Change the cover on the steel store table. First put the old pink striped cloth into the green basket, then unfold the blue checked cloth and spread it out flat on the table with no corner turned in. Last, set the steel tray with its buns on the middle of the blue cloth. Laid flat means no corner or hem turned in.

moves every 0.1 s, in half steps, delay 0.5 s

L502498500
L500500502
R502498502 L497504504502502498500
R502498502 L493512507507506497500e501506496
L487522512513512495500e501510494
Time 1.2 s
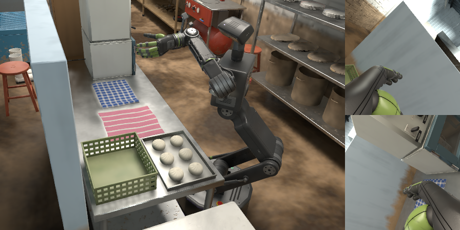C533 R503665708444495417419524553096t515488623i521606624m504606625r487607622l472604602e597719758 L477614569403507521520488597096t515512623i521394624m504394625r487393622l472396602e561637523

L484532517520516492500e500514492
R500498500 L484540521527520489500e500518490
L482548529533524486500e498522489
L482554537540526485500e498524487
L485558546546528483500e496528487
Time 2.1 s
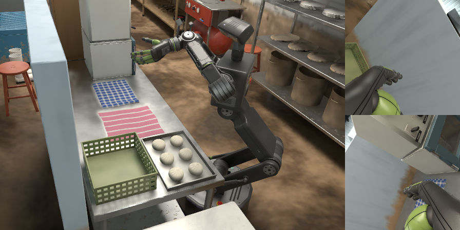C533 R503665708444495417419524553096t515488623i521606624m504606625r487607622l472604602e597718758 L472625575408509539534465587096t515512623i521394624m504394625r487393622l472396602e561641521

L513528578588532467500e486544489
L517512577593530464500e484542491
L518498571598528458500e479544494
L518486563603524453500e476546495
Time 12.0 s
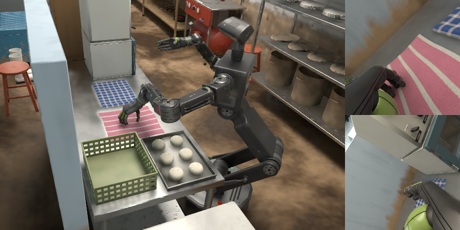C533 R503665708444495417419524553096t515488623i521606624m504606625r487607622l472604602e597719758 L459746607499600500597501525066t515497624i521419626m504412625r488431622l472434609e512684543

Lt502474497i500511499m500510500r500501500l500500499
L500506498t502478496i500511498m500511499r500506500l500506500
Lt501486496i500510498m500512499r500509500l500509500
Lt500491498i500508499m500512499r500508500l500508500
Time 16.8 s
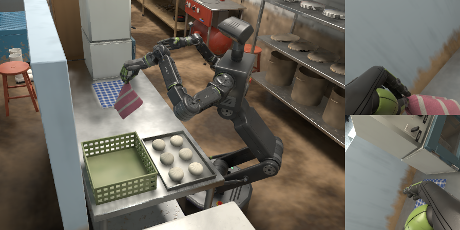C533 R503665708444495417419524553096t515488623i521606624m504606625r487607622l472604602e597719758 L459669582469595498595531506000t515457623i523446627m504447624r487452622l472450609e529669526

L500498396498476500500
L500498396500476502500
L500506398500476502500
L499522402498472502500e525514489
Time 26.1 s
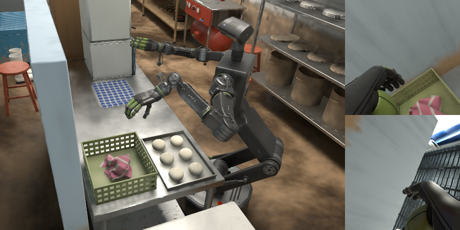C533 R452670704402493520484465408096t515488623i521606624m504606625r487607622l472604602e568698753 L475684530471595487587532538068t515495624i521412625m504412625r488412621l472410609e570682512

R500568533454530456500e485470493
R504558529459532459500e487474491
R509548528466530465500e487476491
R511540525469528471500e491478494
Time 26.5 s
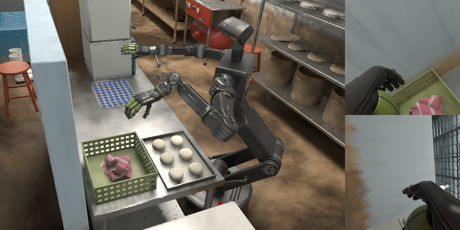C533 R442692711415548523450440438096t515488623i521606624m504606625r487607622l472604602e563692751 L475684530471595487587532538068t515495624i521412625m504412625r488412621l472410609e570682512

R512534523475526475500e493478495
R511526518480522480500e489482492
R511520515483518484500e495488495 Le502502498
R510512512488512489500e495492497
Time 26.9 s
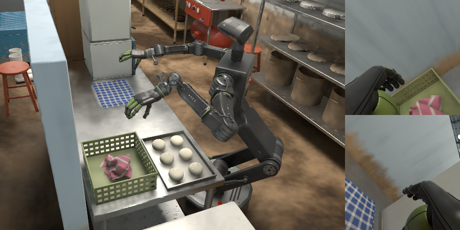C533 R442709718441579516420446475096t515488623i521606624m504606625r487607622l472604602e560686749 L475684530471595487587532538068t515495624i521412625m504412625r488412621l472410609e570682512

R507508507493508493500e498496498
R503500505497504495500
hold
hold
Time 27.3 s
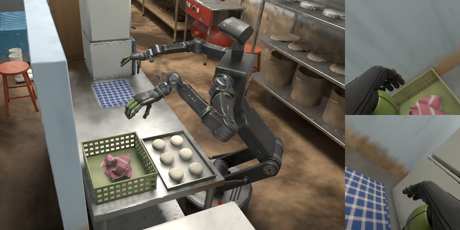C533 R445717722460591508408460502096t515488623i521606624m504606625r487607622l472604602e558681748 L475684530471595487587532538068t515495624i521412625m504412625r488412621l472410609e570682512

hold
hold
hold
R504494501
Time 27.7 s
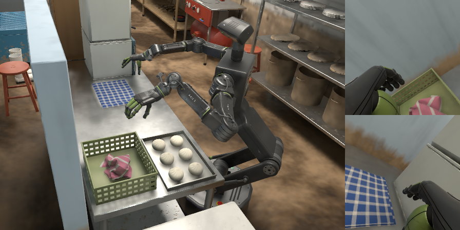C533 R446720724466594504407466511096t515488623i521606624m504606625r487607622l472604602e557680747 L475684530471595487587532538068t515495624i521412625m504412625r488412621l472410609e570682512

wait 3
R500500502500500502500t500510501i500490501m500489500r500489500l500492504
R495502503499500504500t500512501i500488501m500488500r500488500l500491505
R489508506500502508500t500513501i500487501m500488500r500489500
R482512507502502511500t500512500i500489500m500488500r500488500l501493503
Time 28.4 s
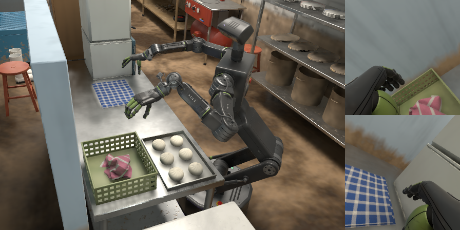C533 R446719724466594504406466510096t515488623i521606624m504606625r487607622l472604602e557680748 L475684530471595487587532538068t515495624i521412625m504412625r488412621l472410609e570682512

R480514506502500511500t500512500i500489500m500488500r500488500l501491503
R478514508500500512500t500512500i500490500m500488500r500488500l501490502
R478514508500502512500t500511500i500489500m500488500r500488500l500487501
R478514508502502513500t500510500i500489500m500489500r500489500l500489500
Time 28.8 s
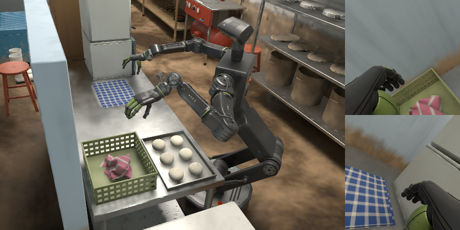C533 R445720724464593504407464511082t515498624i521595625m504596625r488596622l472597606e557680747 L475684530471595487587532538068t515495624i521412625m504412625r488412621l472410609e570682512

R478514506502500513500t500503500i500498500m500499500r500495500
R478514508502500513500t501513498i500493499m500497499r500497500l500496500
R478514508502502513500t500499500i500498500m500499500
R480516508500502512500t500508499i500492499m500495500
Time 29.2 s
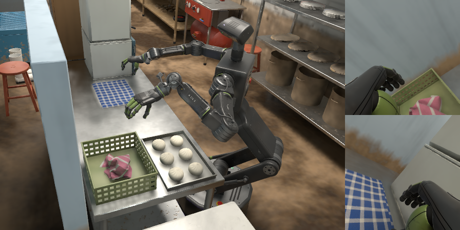C533 R440723726457590505411457511055t515512624i521582626m504582625r488582622l473586609e556685745 L475684530471595487587532538068t515495624i521412625m504412625r488412621l472410609e570682512

R482518507500502512500t499497500i500501500m500498500
R487520505500500508500t500499500m500499500
R491518504501500504500
R493516505i500501500
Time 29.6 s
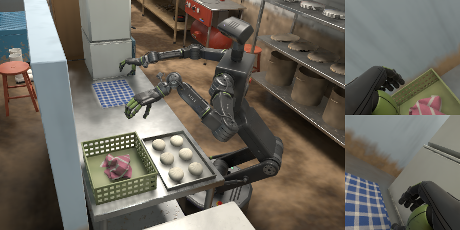C533 R434726727449586506415449511036t516523624i521573625m504575625r488574622l473576609e554690742 L475684530471595487587532538068t515495624i521412625m504412625r488412621l472410609e570682512

R495518503
R496520501
R496518501
R498518502
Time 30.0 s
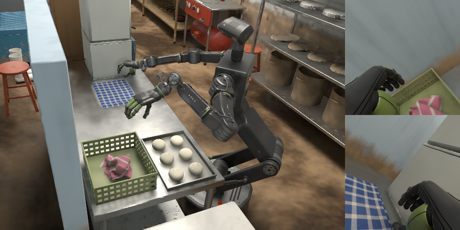C533 R430731728443582507419443511036t515522624i521572625m504572625r488573622l473575609e552697737 L475684530471595487587532538068t515495624i521412625m504412625r488412621l472410609e570682512

R498518502
R500518502
R500512502
R500508502
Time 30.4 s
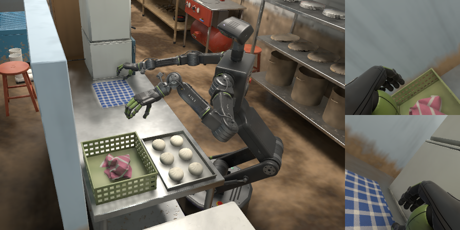C533 R428736729443582507419443511036t515521624i521573625m504572625r488573622l473575609e550699733 L475684530471595487587532538068t515495624i521412625m504412625r488412621l472410609e570682512

hold
Rt500497501
hold
Rt500496501
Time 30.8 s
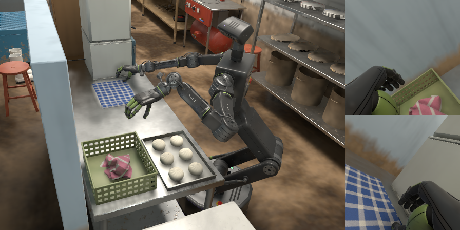C533 R428739729443582507419443511035t515523624i521573625m504572625r488573622l473575609e550701731 L475684530471595487587532538068t515495624i521412625m504412625r488412621l472410609e570682512

R502506502t500495501
R506506501
R514508501t500494501
R527508497t500492502e523516527
R542508494e535518540
R555508491t500488502e542522545
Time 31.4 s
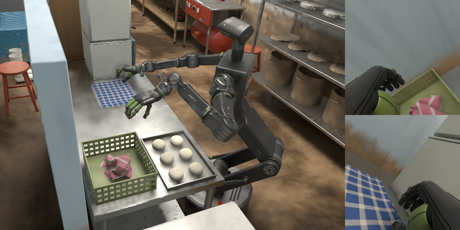C533 R428740729443582507419443511034t515524624i521573625m504572625r488573622l473575609e549701730 L476684530471595487587532538068t515495624i521412625m504412625r488412621l472410609e570682512

R563508490t500486501e548524546
R566508489500500500500t500485501e551524543
R568506487t500486501e549520540
R570506485t500486501e549514538
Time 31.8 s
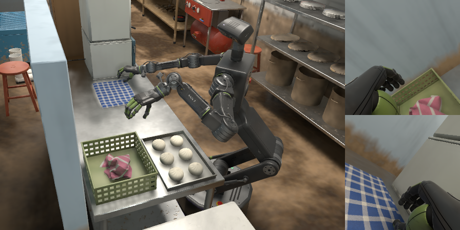C533 R431740728443582507419443511030t515527624i521573625m504572625r488573622l473575609e552703734 L475684530471595487587532538068t515495624i521412625m504412625r488412621l472410609e570682512

R566500487t500485501
R542478492t500485501
R519458496t500487501
R505446495499504496500t500496500
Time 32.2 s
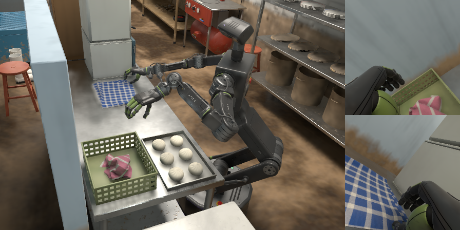C533 R443741725442581508419442511033t515525624i521573625m504572625r488573622l473575609e562707743 L475684530471595487587532538068t515495624i521412625m504412625r488412621l472410609e570682512

R502446492496508489500t500507499
R501458484494512480500t500510499
R503468476493518474500
R503472474493522472500t500505500
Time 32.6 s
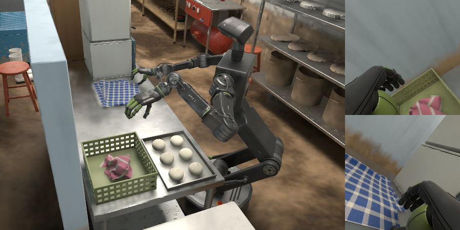C533 R454737722443582508419442511046t515511625i521573625m504572625r488573622l473575609e570707751 L476684530471595487587532538068t515495624i521412625m504412625r488412621l472410609e570682512

R501472474493522472500t500502500
R501474476493520472500e454460464
R502476478495518475500
R503482484496514481500
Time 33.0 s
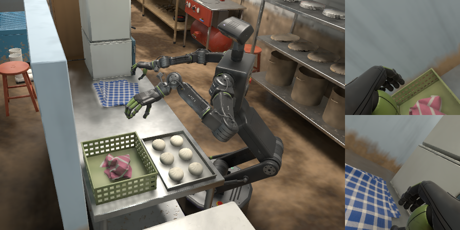C533 R454728720452587508415452519039t515518624i521573625m504572625r488573622l473575609e567701751 L475684530471595487587532538068t515495624i521412625m504412625r488412621l472410609e570682512

R502488490496508489500
R502492498499504496500
hold
hold
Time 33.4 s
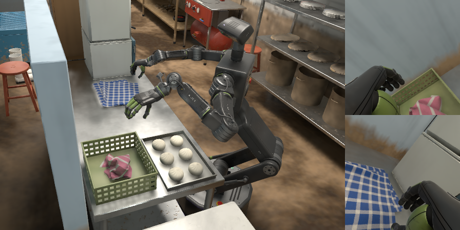C533 R455723714473596509411471536036t515521624i521573625m504572625r488573622l473575609e557694744 L475684530471595487587532538068t515495624i521412625m504412625r488412621l472410609e570682512

hold
R500504502498504498500t500489500i500511500m500511500r500511500l500508500
R495510503497508495500
R491518506493516493500
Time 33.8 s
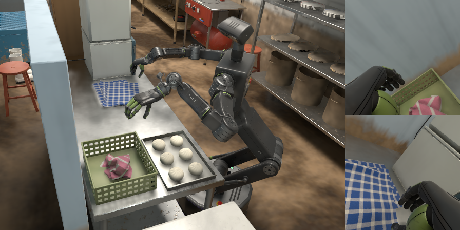C533 R456721712481598509411479541036t515521624i521573625m504572625r488573622l473575609e552690740 L475684530471595487587532538068t515495624i521412625m504412625r488412621l472410609e570682512

R488524510492524490500l500504500
R485530511491528486500
R485532513491528486500
R485534513491530486500
R487536512493528486500
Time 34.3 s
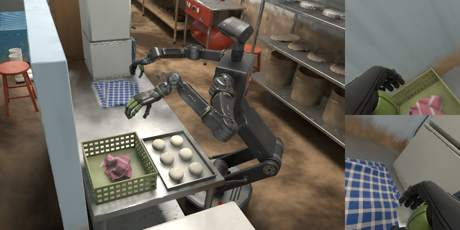C533 R455723712483598508412481544052t515514624i521581625m504580625r488581622l473582610e551690738 L475684530471595487587532538068t515495624i521412625m504412625r488412621l472410609e570682512

R493538507496518491500
R497540505496508497500
R499538504
R502528502
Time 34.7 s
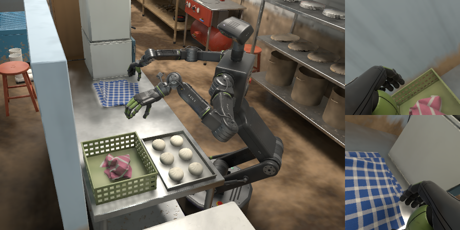C533 R452729714493600503421493561058t515510624i521583625m504583625r488584622l472586610e546691729 L475684530471595487587532538068t515495624i521412625m504412625r488412621l472410609e570682512

R504516501
R504508501
R502502500
hold
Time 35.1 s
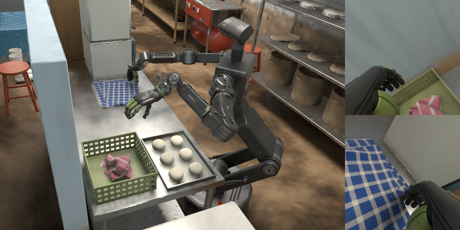C533 R450738715501600499431501572058t515510624i521583625m504583625r488584622l472586610e542692720 L475684530471595487587532538068t515495624i521412625m504412625r488412621l472410609e570682512

R502498500
hold
hold
R502500500
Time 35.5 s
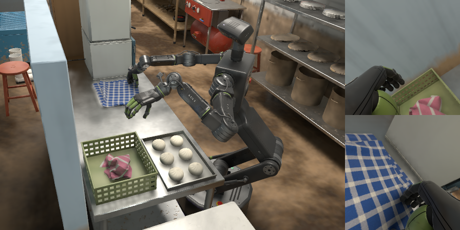C533 R450743716501600499431501572058t515510624i521583625m504583625r488584622l472586610e542695720 L475684530471595487587532538068t515495624i521412625m504412625r488412621l472410609e570682512

R502502500
R502504500
R502506500
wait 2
Rm500501501
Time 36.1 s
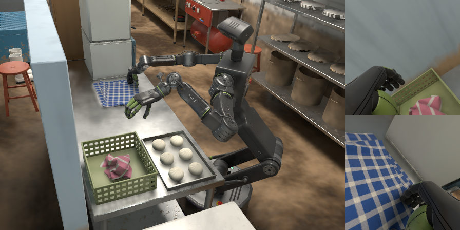C533 R450743716500600499431501572058t515510624i521583625m504583625r488584622l472586610e542695720 L475684530471595487587532538068t515495624i521412625m504412625r488412621l472410609e570682512

hold
hold
R504506501500500500500i500501501
hold
R502506500500500500500
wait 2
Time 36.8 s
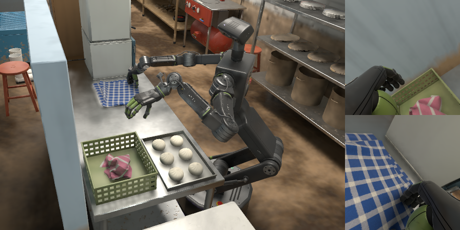C533 R450743716500600500431500572058t515510624i521583625m504583625r488584622l472586610e542695719 L476684530471595487587532538068t515495624i521412625m504412625r488412621l472410609e570682512

Rm501501500
Ri501501499
Rm501502500
hold
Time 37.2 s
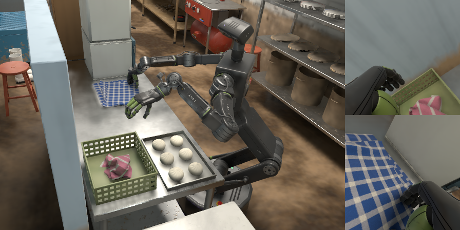C533 R450743716499600501431499572058t515510624i521583626m504583625r488584622l472586610e542695720 L476684530471595487587532538068t515495624i521412625m504412625r488412621l472410609e570682512

Rt500501500
R502506500500500500500
hold
R502506502500500500500m500501501
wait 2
Rt500505500i500494500m500495500r500495500l500497500
hold
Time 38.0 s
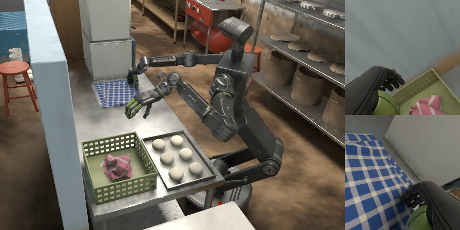C533 R450743716499600501431499572058t515510624i521584625m504584625r488584622l472586610e542695720 L476684530471595487587532538068t515495624i521412625m504412625r488412621l472410609e570682512

Rr500495500l500497499
Ri500495500m500495500r500495500l500497499
R504508501i500495500m500495500r500495500l500496500
Rt500501500m500499500r500495500l500494500
Ri500496500r500495500l500494500
R504506503i500496500r500495500l500495500
Ri500496500r500495500l500495500
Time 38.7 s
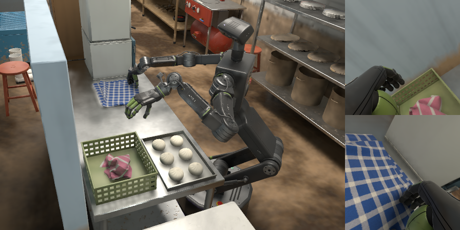C533 R450743716499600501431498572055t515510624i521579625m504582625r488580622l473582610e542695720 L476684530471595487587532538068t515495624i521412625m504412625r488412621l472410609e570682512

Ri500496500m500499500r500495500l500495500
Ri500496500r500494500l500495500
Ri500496500r500494500l500495500
R504508503i500495500r500494500l500495500
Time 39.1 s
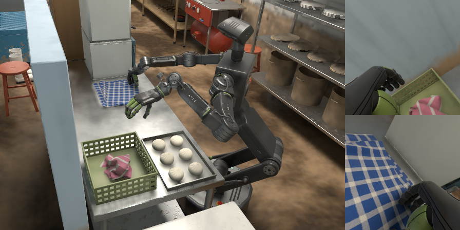C533 R450743716499600501431498572052t515510624i521574625m504582625r488574622l473576609e542695720 L476684530471595487587532538068t515495624i521412625m504412625r488412621l472410609e570682512

Ri500495500r500494500l500495500
Ri500495500r500494500l500495500
Ri500495500r500494500l500495500
Ri500495500r500494500l500495500
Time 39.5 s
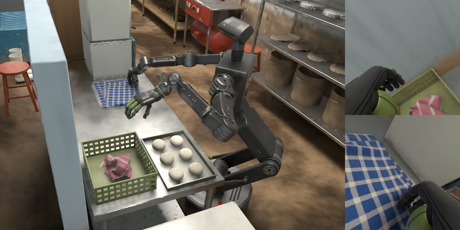C533 R450743716499600501431498572051t515510624i521570625m504582625r488567622l472570609e543695720 L476684530471595487587532538068t515495624i521412625m504412625r488412621l472410609e570682512

R504506501i500494500r500494500l500495500
Ri500493499r500494500l500495500
R504508501t500509500i499495499m500499500r500512500l500509500
Rt501518499i499491497m500496500r500513499l501510500
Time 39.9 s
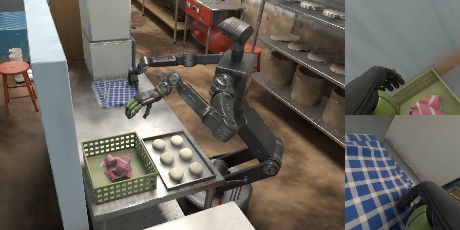C533 R450743716499600501431498572048t515510624i521565625m504582625r488559622l472564609e543695720 L476684530471595487587532538068t515495624i521412625m504412625r488412621l472410609e570682512

Rt502526496i499486495m500493499l501508500
Rt502528495i499485495m500492499r500502500l500501500
R501506506t502524494i499490497m500492498r500497500l500497500
Ri500493499m500491499r500495500l500495500
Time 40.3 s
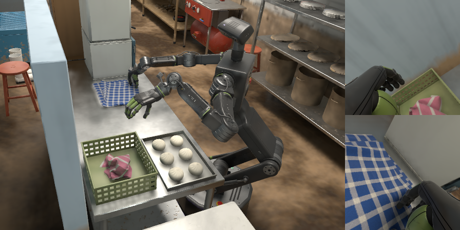C533 R450743716498600501431498573047t515510624i522563627m504581625r488552622l472557609e543695720 L475684530471595487587532538068t515495624i521412625m504412625r488412621l472410609e570682512

R504504501t501507498i500494499m500492500r500495500l500495500
R502498500500500500500t499491504i501505503m500503502
Rt499494504i500501502r500495500l500495500
Rt499497503r500495500l500495500
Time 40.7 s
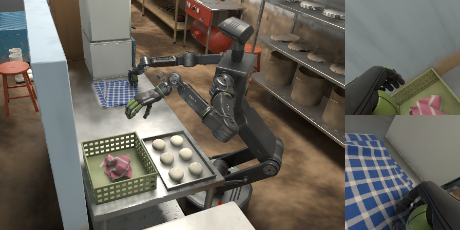C533 R450744715499600501431498572017t516531622i521550622m504577625r487564621l473566609e543696720 L476684530471595487587532538068t515495624i521412625m504412625r488412621l472410609e570682512

Rt500502501i500497500r500495500l500494500
Rt500503500i500497499m500502500r500495500l500494500
Rt500504500r500495500l500494500
Rt500504500r500495500l501495500
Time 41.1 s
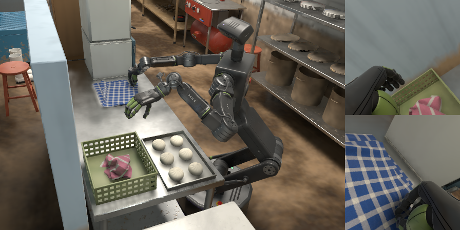C533 R450744716499600501431498572009t516537621i521548623m504573625r487559622l472561609e542695720 L475684530471595487587532538068t515495624i521412625m504412625r488412621l472410609e570682512

Rt500505500i500499500r500496500
Rt500506500r500497500
Rt500507500
R501502504t500508499
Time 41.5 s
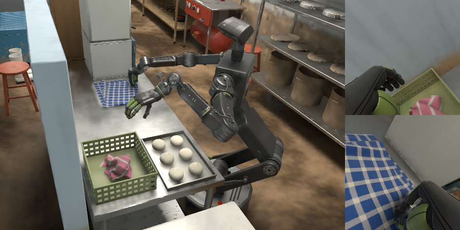C533 R450743716499600501431498572012t515535624i521548625m504575625r487553622l472554609e542695720 L476684530471595487587532538068t515495624i521412625m504412625r488412621l472410609e570682512

Rt501509498i500498499m500499500r500509500l499504500
Rt502516494i499493497m500496499l500509500
Rt501504498i500498499m500495500r500498500l500499500
Rt501502499r500495500
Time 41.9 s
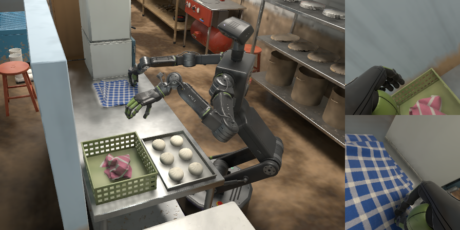C533 R450743715499600501431498572011t515536625i521548625m504576625r487548622l473549609e542695720 L476684530471595487587532538068t515495624i521412625m504412625r488412621l472410609e570682512

Rm500496501r500494500
Rt501501500m500496501r500497499
Rm500495500
Rm500494500
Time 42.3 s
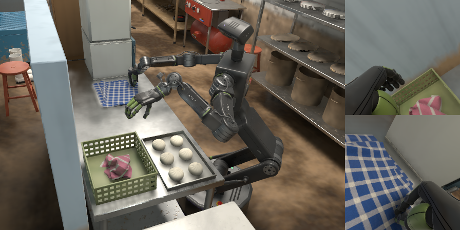C533 R450743715499600501431499572005t514541625i521549625m504574625r487554622l472555609e542695720 L476684530471595487587532538068t515495624i521412625m504412625r488412621l472410609e570682512

Ri499501500m500494499
Rm500494500
R504502503m500495500
Rm500495500
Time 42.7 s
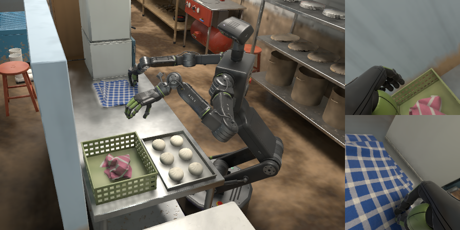C533 R450743716499600501431498572005t514539625i522549625m504570626r487548622l473549609e542695720 L475684530471595487587532538068t515495624i521412625m504412625r488412621l472410609e570682512

Ri501500500m500495500
Rm500495500
Rm500495500
Ri499500500m500495500
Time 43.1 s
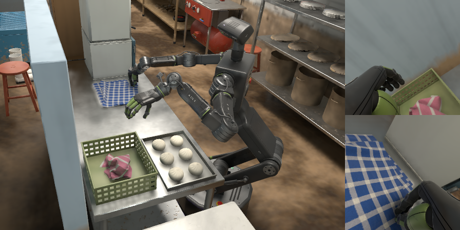C533 R450743716499600501431498572002t514539625i521550625m504563625r487547621l473549609e542695720 L475684530471595487587532538068t515495624i521412625m504412625r488412621l472410609e570682512

Rm500495500
R504502503m500494500
R508502502m500494500
R516504499t501506498i500497499m500498499
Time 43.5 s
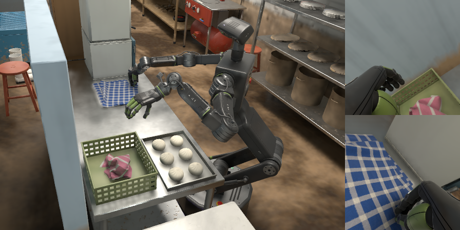C533 R450743716499600501431498572000t515540625i522551625m504557626r487547621l473549609e542695720 L475684530471595487587532538068t515495624i521412625m504412625r488412621l472410609e570682512

R532504494t502515495i500492497m500497497
R547504491t503523491i499488495m500495496
R555502491t503523491i498487495
R551494492
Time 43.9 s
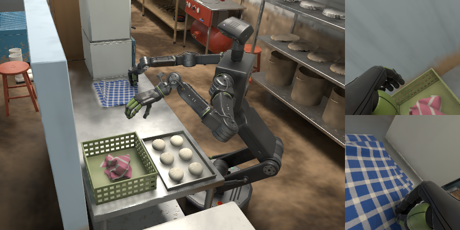C533 R450743716499600501431498572000t515540625i521551626m504552626r487547621l473549609e543695720 L475684530471595487587532538068t515495624i521412625m504412625r488412621l472410609e570682512

R533472496t503519491i499485494
R512448500500502502500m501494498
R494434501500506508500
R485434503500510512500m501494497e490468498
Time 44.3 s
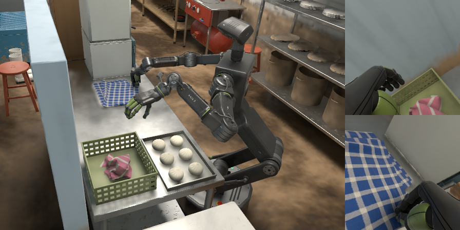C533 R455744714498600501431498572000t515544623i522552626m504550625r487547621l473549609e546698725 L475684530471595487587532538068t515495624i521412625m504412625r488412621l472410609e570682512

R485448503500510512500t502508497i498493497m501498498r500504500l500502500
R489466504500506508500l500504500
R496486501501504504500t502508497
Rt501505498i499495498m500498499
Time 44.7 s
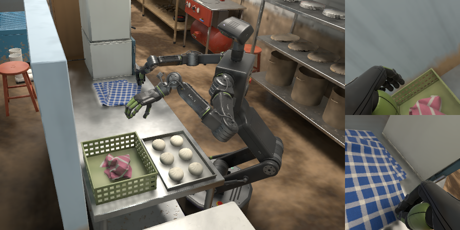C533 R462738713498600501431497573000t514547623i522552626m503550625r487547621l473549609e549698731 L475684530471595487587532538068t515495624i521412625m504412625r488412621l472410609e570682512

R502498500t500501499i499497499m499499500
Rt500501499
hold
Rt500496500i500503500m500505501r500506502l499505501
